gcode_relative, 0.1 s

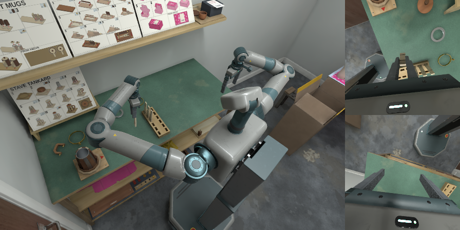R 337 -448 296, 0 0 -100, 0 100 0, 128. L 611 170 237, 1 7 -100, 95 -31 -1, 21. Base. Camera -87 574 1226, 42 -46 -78, -69 -72 6

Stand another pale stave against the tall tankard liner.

T2 G91 G1 X5.2 Y27.7 Z9.3 A-0.3 B0.2 C-1.5 S0.2
